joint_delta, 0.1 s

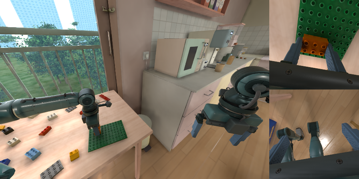R joints 104 54 -88 122 -75 97 -111, 366 -198 168, 0 0 -100, 0 -100 0, 110. L joints 82 70 -88 120 84 -87 -4, 382 293 39, 1 0 -100, -82 -57 -1, 46. Torso joints 247. Base. Head 14 29. Camera 118 21 461, 85 20 -49, 23 -97 0

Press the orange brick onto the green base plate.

L494498497492499504495490 B500500500
